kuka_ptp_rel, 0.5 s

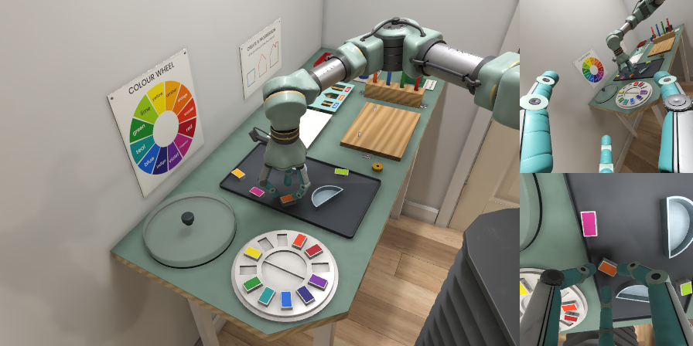R joints 82 68 -91 103 -125 99 -14, 447 -408 853, -1 0 -100, -95 -32 0, 36, tips 0 -26 146, 22 13 146, -23 13 146. L joints 22 40 -7 125 -92 68 -147, 425 107 1051, 23 -97 -7, -97 -22 -4, 142, tips 0 82 147, 71 -41 147, -71 -41 147. Torso joints 329. Base. Camera 476 229 1460, 4 -75 -66, -100 0 -6

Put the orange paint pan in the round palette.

R: PTP_REL {A1 -1.00, A2 -0.47, A3 -2.09, A4 -0.84, A5 0.62, A6 -3.81, A7 1.58}
R: GRIP(26.2)
R: SET_thumb({thumb_x 0.0, thumb_y 5.3, thumb_z 0.1})
R: SET_index({index_x -4.6, index_y -2.3, index_z -0.4})
R: SET_middle({middle_x 4.5, middle_y -2.3, middle_z 0.2})
L: PTP_REL {A1 -0.14, A2 -0.01, A3 0.01, A4 -0.01, A5 0.03, A6 -0.02, A7 -0.15}
SET_torso({t1 0.8})
